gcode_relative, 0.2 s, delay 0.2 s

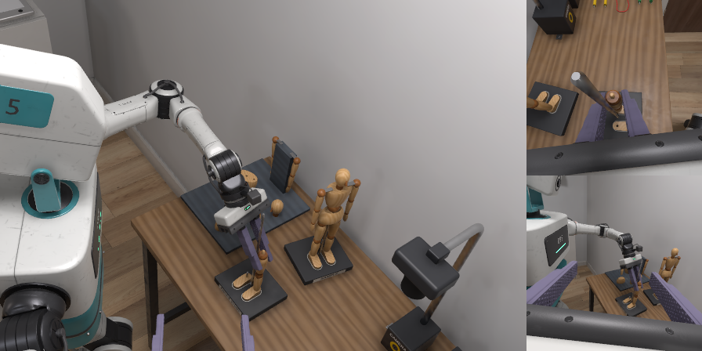R 335 -264 444, 6 98 -21, 100 -6 -3, 128. L 507 50 162, 36 -44 -83, -77 -63 0, 26. Base. Camera 270 -758 1346, 17 67 -73, 99 -13 11

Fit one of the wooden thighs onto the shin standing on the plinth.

T2 G91 G1 X-0.1 Y0.0 Z-2.3 A0.0 B0.0 C0.0 S20.6
